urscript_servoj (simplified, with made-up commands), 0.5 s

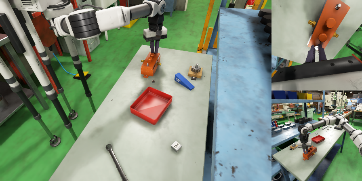R joints 45 108 -90 111 -73 84 122, 691 89 69, 0 -1 -100, -84 -54 1, 12. Torso joints 582. Base. Camera 820 -701 536, -21 69 -69, 96 26 -4
servoj([0.7869, 1.8802, -1.5746, 1.9297, -1.2824, 1.4717, 2.1251])
rq_move(227)
set_torso([0.582])
set_base([0.000, 0.000, 0.0000])

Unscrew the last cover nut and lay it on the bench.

servoj([0.7853, 1.7894, -1.5119, 1.9256, -1.3434, 1.5571, 1.0681])
rq_move(236)
set_base([0.000, 0.000, -0.0001])
